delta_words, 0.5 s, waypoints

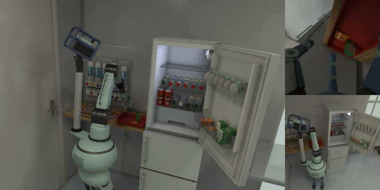R -81 749 1893, 42 87 -27, 43 7 90, 105, tips 0 -62 147, 97 56 127, -7 4 147. Base. Camera 925, 2 31 95, 100 -7 0

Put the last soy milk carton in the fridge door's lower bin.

R right 75 away 112 cw 4i500500500m500500500 B500500500
